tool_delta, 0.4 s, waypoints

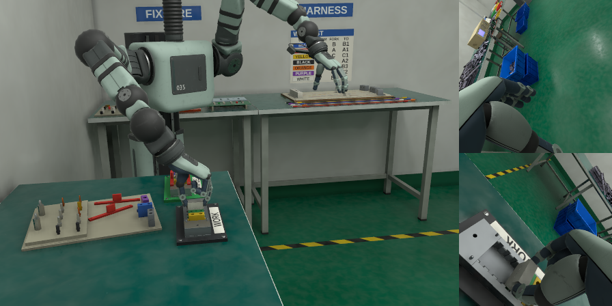R -84 356 868, -4 100 1, 99 4 13, 19, tips 12 17 104, 12 60 105, 6 38 55, -8 35 50. L 310 180 1356, 0 100 0, -66 0 75, 81, tips 13 10 103, 18 -89 104, 3 -89 105, -11 -90 102. Base. Camera 416, -1 27 96, 100 3 0

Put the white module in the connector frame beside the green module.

R500500512500500500486t501507499i501493499m500500500r500499501 L499500500500500500500 B500500500
